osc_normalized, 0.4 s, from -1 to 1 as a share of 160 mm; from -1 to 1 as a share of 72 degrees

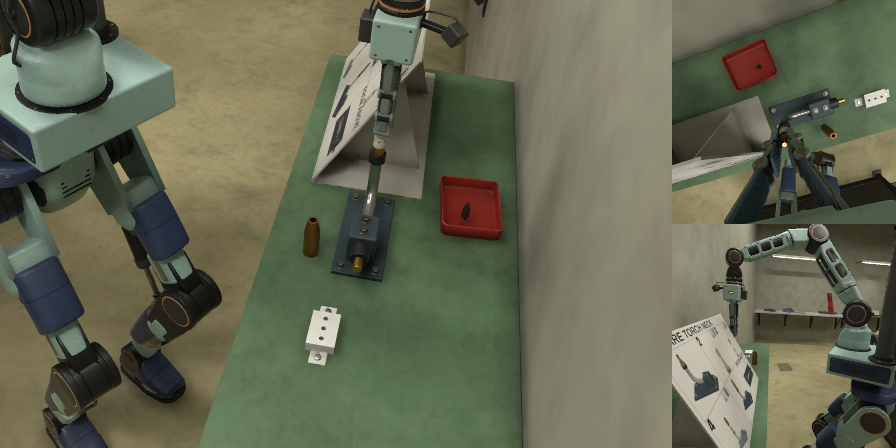R 479 250 193, 0 1 -100, 47 -88 0, 11. Base. Camera 982 -537 828, -43 60 -68, 76 64 8

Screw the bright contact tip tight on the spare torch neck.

[0.000, 0.003, 0.000, 0.002, 0.000, -0.615, 1.00, 0.000, 0.000, 0.000]
